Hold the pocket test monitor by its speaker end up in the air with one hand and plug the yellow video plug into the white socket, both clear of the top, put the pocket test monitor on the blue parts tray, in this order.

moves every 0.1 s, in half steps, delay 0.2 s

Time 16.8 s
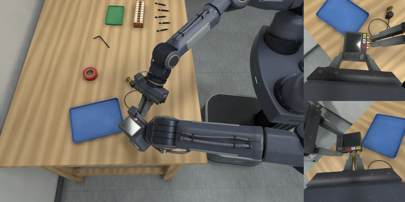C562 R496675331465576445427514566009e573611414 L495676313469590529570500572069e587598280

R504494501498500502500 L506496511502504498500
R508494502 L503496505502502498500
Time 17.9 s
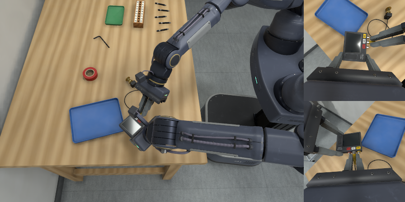C562 R496674331465576445427514566009e573610415 L496676314470590531570499571069e587599280

hold
hold
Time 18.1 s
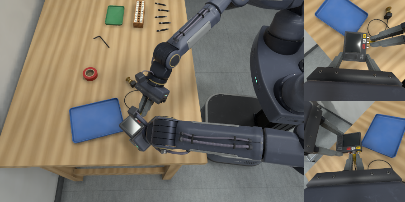C562 R496674331465576445427514567016e573610415 L495676314470590531570499571069e587599280

R503494505
R511478515
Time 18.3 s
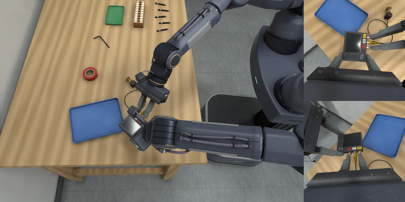C562 R497674331465576445427514566024e573610415 L495676314470590531570499571069e586599280

R521462529
R531454547
